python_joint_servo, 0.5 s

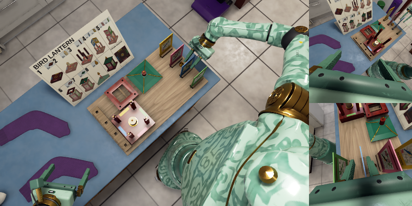R joints 4 70 -26 92 128 -68 -65, 358 -383 999, 16 60 -79, 97 -25 0, 34. L joints 51 61 -40 104 121 -87 -7, 479 265 1217, 28 -57 -78, -90 -44 0, 110. Torso joints 512. Base. Camera 278 56 1938, 12 -19 -98, -84 -54 0
right.servo_j([0.068, 1.225, -0.449, 1.601, 2.231, -1.187, -1.134])
right.gripper.move(0.034)
left.servo_j([0.895, 1.072, -0.699, 1.810, 2.109, -1.517, -0.119])
left.gripper.move(0.110)
torso.move(0.512)
base.move(0.000, 0.000, 0.000)

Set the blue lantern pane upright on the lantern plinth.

right.servo_j([0.071, 1.210, -0.455, 1.591, 2.219, -1.186, -1.137])
right.gripper.move(0.000)
